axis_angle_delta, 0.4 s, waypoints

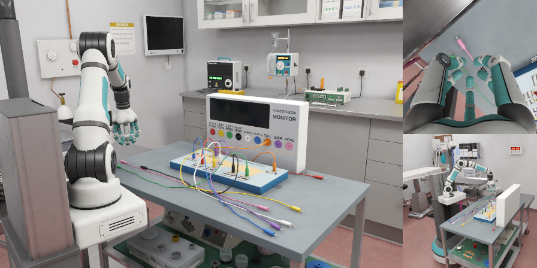R 398 484 119, 7 6 -100, 22 -97 -5, 34, tips 0 -25 147, 24 -7 147, 15 20 147, -14 20 147, -24 -7 147. Base. Camera -259 -909 537, 59 77 -26, 79 -61 -2

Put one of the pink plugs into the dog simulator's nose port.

position: -1.6 2.2 -6.6; rotation: -0.58 0.79 -0.21 5.1; thumb: 0.0 0.0 0.0; index: 0.0 0.0 0.0; middle: 0.0 0.0 0.0; ring: 0.0 0.0 0.0; little: 0.0 0.0 0.0
